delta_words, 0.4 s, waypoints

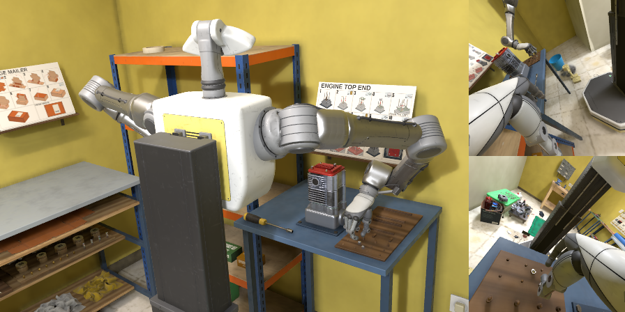R 368 773 1364, -1 100 -5, -82 -4 -57, 8, tips 17 34 123, 18 68 124, 7 48 80, -11 44 71. L -192 701 1605, 0 100 0, -93 0 36, 74, tips 9 10 133, 16 -112 134, 6 -47 81, -11 -43 72. Base. Camera 817, -2 31 95, 100 8 0

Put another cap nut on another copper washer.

R right 8 down 27 near 14 ccw 10 open 1t500500500i500500500m500500500r500500500 L right 0 close 1t500500500i500500500m500500500r500500500 B500500500
